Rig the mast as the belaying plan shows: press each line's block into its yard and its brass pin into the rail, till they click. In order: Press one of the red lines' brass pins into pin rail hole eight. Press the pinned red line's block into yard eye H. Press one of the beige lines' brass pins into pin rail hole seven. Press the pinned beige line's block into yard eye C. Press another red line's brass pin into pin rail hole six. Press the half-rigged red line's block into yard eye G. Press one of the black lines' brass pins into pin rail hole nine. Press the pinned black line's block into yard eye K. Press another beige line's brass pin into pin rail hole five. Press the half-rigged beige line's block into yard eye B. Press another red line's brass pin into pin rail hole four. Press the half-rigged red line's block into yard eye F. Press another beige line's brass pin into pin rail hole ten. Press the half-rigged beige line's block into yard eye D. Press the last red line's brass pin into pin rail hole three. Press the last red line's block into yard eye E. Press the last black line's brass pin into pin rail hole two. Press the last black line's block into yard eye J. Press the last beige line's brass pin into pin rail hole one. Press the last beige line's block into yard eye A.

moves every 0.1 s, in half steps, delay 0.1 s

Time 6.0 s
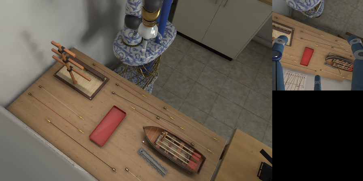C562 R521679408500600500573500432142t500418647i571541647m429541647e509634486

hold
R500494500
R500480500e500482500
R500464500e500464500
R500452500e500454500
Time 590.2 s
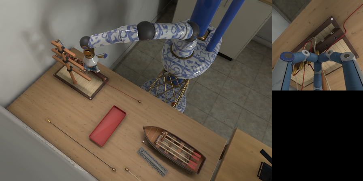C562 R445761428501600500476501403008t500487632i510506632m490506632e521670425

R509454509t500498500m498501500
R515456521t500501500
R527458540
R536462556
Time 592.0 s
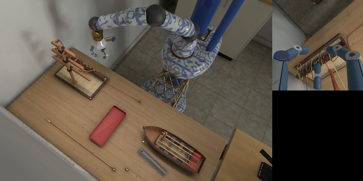C562 R457745447501600500476501403087t500448650i545526651m456525650e530651430

Rt500480496
hold
Rt500497499
hold
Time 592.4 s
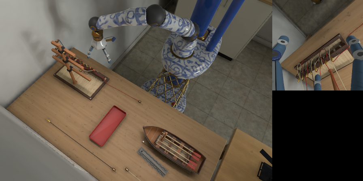C562 R457745447501600500476501403142t500419647i570540647m430541647e530651430

hold
R504502496500504500500t500506500i498499500m502498500
R509504491500508498500t500511500i493496500m507496500
R515506483498516496500t500512500i491495500m510494500
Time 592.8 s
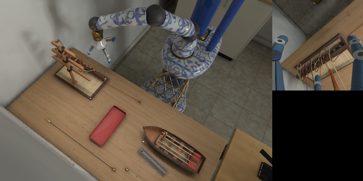C562 R458746447501600500474501403142t500422647i569540647m431540647e531651430

R522508476496522494500t500509500i491495499m509495500
R528510470495528490500t500507500i492495499m509495500
R532510466495532490500t500505500i491495500m509495500
R534512464497534488500t500505500i490494500m509495500
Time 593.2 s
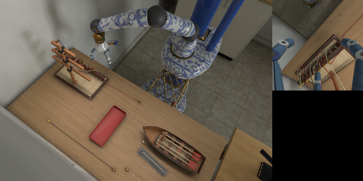C562 R463748441506600497458500409115t500434647i557533647m443533647e532651427

R534512464497534488500t500505500i490494500m509495500
R534512464497534488500t500507500i490495500m509494500e508506475
R534512464497534488500t500508500i490494500m509494500
R534512462497534488500t500508500i490494500m510494500
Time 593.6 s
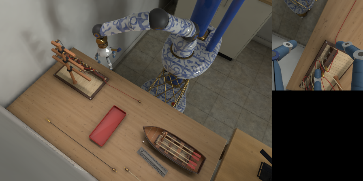C562 R469750434511599494439502421096t500440647i546527647m453527647e534651424

R534512464499534488500t500508500i490494500m510494500
R534512464499534486500t500508500i490494500m511494500
R534514464499534486500t500508500i489494500m511494500
R534514464499534486500t500511500i489494500m511494500
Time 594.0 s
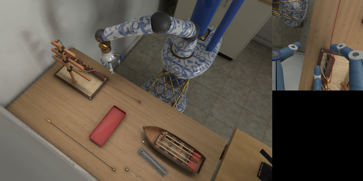C562 R478753425519598489420508441067t500452647i533519647m467519647e536652419

R536512464501532486500t500512500i489494500m512494500
R536512464501532484500t500513500i490494500m510494500
R534512464503532484500t500513499i495497499m506497499e509510479
R534512464503534484500t500513499i497498499m504498499e511512477
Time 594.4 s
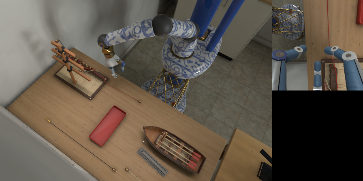C562 R485756417525595484409518462038t500467647i520512647m479512647e538653415

R534512464503532486500t500505498i493496497m508496497
R534512464503532484500t500513494i480488489m520488489
R534512464503532484500t500503501i500500501m499500501
R534514464505532484500t500507498i494497497m506496497
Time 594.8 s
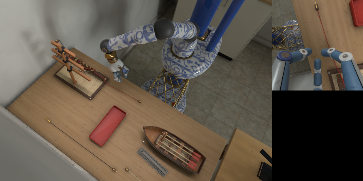C562 R492758410531593480405529486009t500481643i508504641m492505641e540655411

R534512464505532484500t500494503i510506505m490506505
R534512464505530482500t500497502
R534512464507530482500
R534512464507530482500
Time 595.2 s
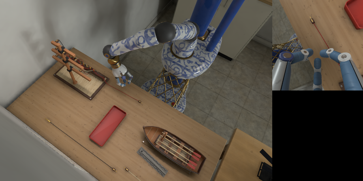C562 R500761402538589476409541509023t500478646i516509646m484509646e542657408

R534512464507532482500t500501500e511512479
R534512464507530482500
R534512464509528481500
R530512468509526483500
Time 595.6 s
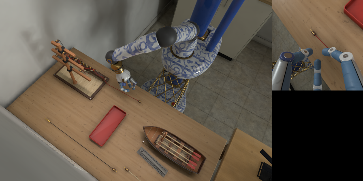C562 R507763394543586472420551531025t500479647i518510646m482510646e544659404

R526510472507522486500
R519506481503516490500
R511504489502510494500
hold
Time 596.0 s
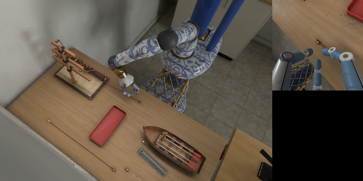C562 R512765389547583469430556544025t500479647i518510646m482510646e545661402

R502500498
hold
hold
R504510498
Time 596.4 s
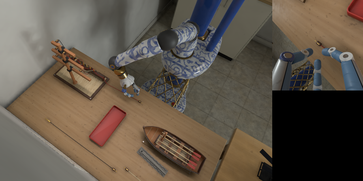C562 R513765388547583469431556545025t500479647i518510646m482510646e545661402

R512522493
R521538485
R527548480500500498500
R527546480e507528478
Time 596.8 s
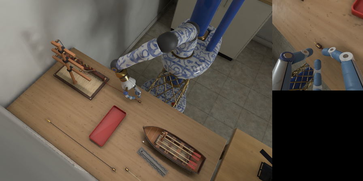C562 R516773385547582469431557545025t500479647i518510646m482510646e545664400

R527542482
R521532487
R513524491
R506514496
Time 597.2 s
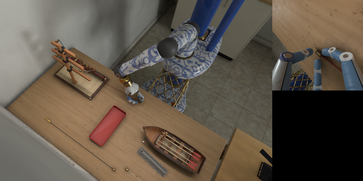C562 R521780383548582469431557545025t500479647i518510646m482510646e546668397

R502510498
Rm499502501
R502506500i501503501
Ri502504502m498504502
Rm498505502
Rt500503500i500502502m501503502
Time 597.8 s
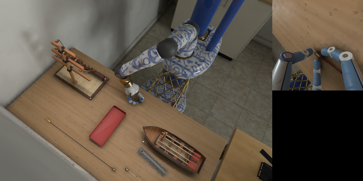C562 R521780382547582469431557545023t500479647i517508645m483508645e546669397

R502508500t500505500i497501501m503501501
R502510498t500505500i497500501m503500501
R502510498t500505500i496500501m504500501
Rt500505500i497501501m503501501
Rt500505500i501504501m499504501
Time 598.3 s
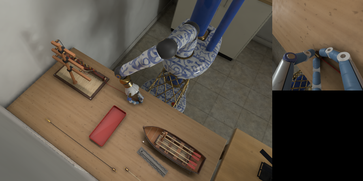C562 R521781382547582469431557545013t500485647i514504645m486504645e546669397

Rt500502499i498502500m503503500
Rt500506496i490498496m510498496
Rt500504498i493499498m507499498
R502506500t500503498i493499497m507500497
Ri492499497m508499497
R502502500t500504498i491499496m509499496
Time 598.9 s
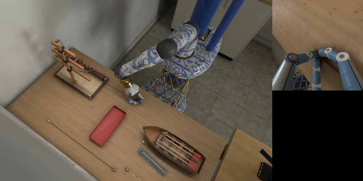C562 R521781382548582469431557545008t500489645i512503645m488503645e545669397

R502498500t500505498i489499496m510499496
R502490500t500506498i488498495m512498495
R500480500t500506497i487497494m513497494
R500468500i486495493m514495493
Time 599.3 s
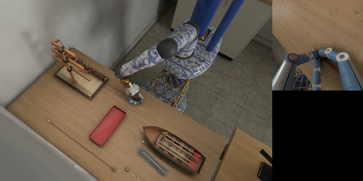C562 R521779382548582469431557545006t500493644i512504645m488504645e546668397

R500462500i484494491m516495491
R500466502i483494490m517495490
R500474502t500503499i482495490m518495490
R500486500t500504498i481495489m519495489
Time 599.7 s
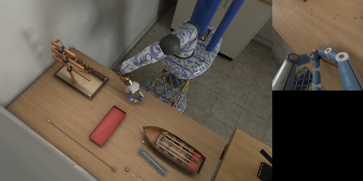C562 R521773382547582469431557545005t500493643i512503645m488503645e548663399

Ri480495488m520495488
hold
Rm521495488
R500498502t500503499i479495488
R496488504502504500500
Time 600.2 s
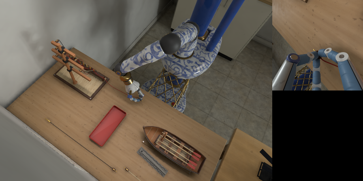C562 R521772382548582469431557545004t500494643i512503645m488503645e548662399

R493476509502510502500i479496488m521496488
R489456515504516502500e517468511
R485438519504522502500t500502499e523456518
R480420525504530502500i480497489m520497489e530442528
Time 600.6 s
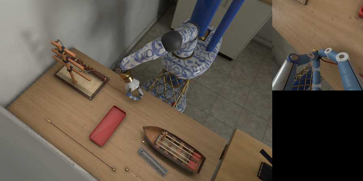C562 R519765385544583467435555552004t500494643i512504645m488503645e552656401

R476408532504534504500i479497489m521497489e534434536
R474400534504536502500
R474402532504538502500t500501499i479497488m521497488
R474404532504538500500t500501500m522496488
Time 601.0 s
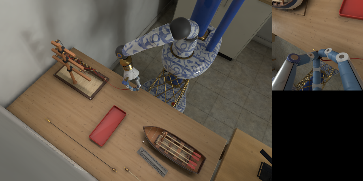C562 R514746391532585459449552568004t500494643i511504645m488504645e559641410

R476402532502536500500m522497488
R474400532500536500500e539454546
R474402532500538498500t500500499
R472404532500538498500t500499500
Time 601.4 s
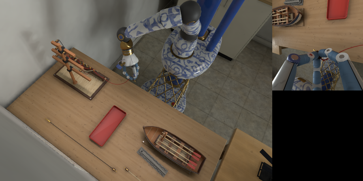C562 R508725397519586452470551580004t500494643i512504645m489504645e568631421

R468412532498536498500
R458426535496538498500i478497487m522497487
R446450536494538496500
R430476537494536496500e469512492
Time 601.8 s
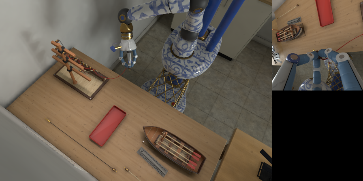C562 R500708404507584447494553584005t500493643i511504645m489504645e571626429

R418496537494536496500e451524481
R410510538492536499500e437530482
R405518542490538499500m523497487e429536489
R403522543490538497500
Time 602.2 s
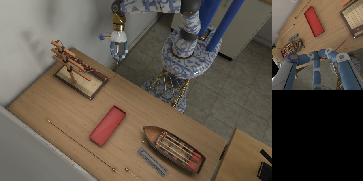C562 R482707412494582442517558580005t500493643i511504645m489504645e558632425

R404522540488536497500
R406520538488536497500
R410520536488534497500
R419520521488528499500
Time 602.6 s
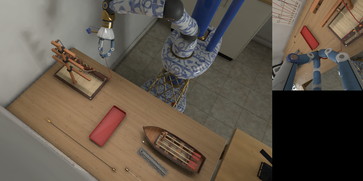C562 R462711420482577439539562568005t500493643i511504645m489504645e543641427

R430520507490522501500e456536503
R445518488494514500500e468532494
R460516475496508500500e479526491
R470514470
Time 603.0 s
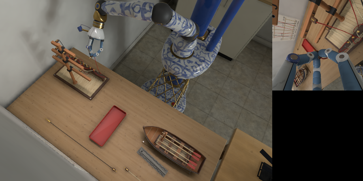C562 R448715421475574438548565558005t500493643i511504645m489504645e535648427

R478510471
R486506477
R491504485
hold
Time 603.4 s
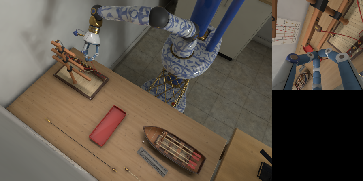C562 R444717415474574438549566557005t500493643i511504645m489504645e534650425

R500500498
hold
hold
hold
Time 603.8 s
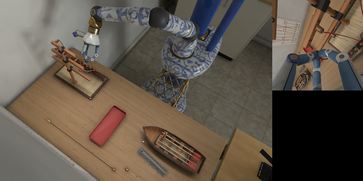C562 R444717415473573438549566557005t500493643i511504645m489504645e534650425

hold
R500500500
hold
hold
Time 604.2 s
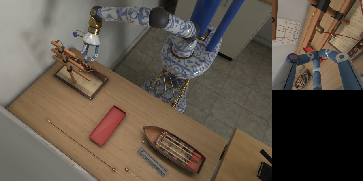C562 R444718415473573438549566557005t500493643i511504645m489504645e534650425

hold
hold
R497498492504502506500
R493498486509504511500
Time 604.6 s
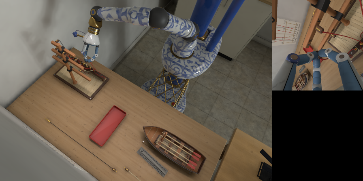C562 R443718415473574438548566557005t500493643i511504645m489504645e534650425

R493498480511504513500
R493498482511504513500
R493498486
R495498490
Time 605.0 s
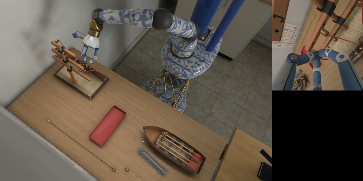C562 R442717411465575444544566561005t500493643i511504645m489504645e538649421

R496500494502500500500
R498500496500500498500
R498500498493500490500
R494502500485500479500
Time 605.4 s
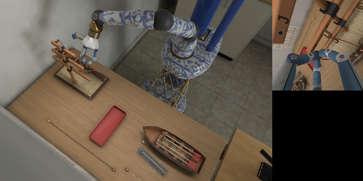C562 R441717410465575444545566561005t500493643i511504645m489504645e537650421

R492502501480500473500
R494502500482500475500
R500502496492500497500e492508501
R504502494505500518500
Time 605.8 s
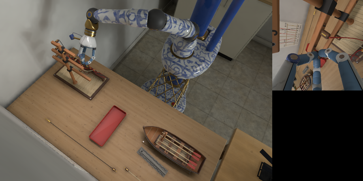C562 R440718410477573436555564553005t500493643i512504645m489504645e531654426

R505500492516500527500i477497487
R501498492520500523500
R496498494508500505500
R494500496493500486500
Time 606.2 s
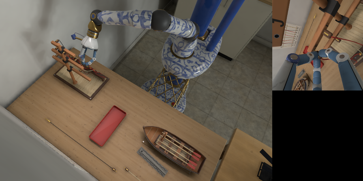C562 R441717409466575442545566559005t500493643i512505645m489505645e536650421

R492504501478502477500
R494506500473502482500
R498502496488502501500
R499500492505500516500
